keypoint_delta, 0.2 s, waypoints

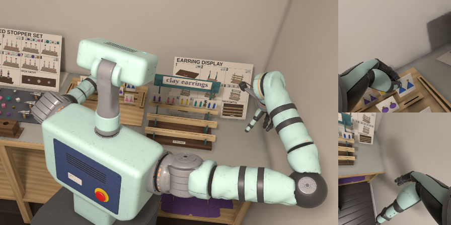R 368 667 732, -23 96 -13, 83 26 50, 81, tips 13 -10 103, 18 89 104, 3 90 105. L -105 973 1352, 43 90 8, -2 10 -100, 0, tips 13 -35 104, 18 -45 105, 4 -45 105. Base. Camera 1089, 7 65 76, 99 -11 0

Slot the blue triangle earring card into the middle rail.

R500500500 L501486486t501491496i499505498m500503499 B500500500
